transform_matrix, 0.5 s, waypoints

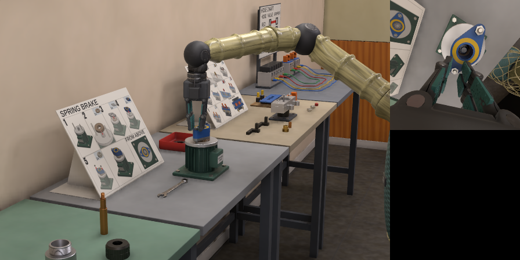R 797 -111 179, 1 0 -100, -100 1 -1, 22. Camera 414 1890 680, 18 -95 -25, -98 -19 0
matrix: -0.008 -1.000 0.008 0.797 -1.000 0.008 0.001 -0.111 -0.001 -0.008 -1.000 0.179; gripper: 0.022

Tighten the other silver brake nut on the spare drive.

matrix: 0.873 -0.487 0.006 0.797 -0.487 -0.873 0.000 -0.110 0.006 -0.003 -1.000 0.178
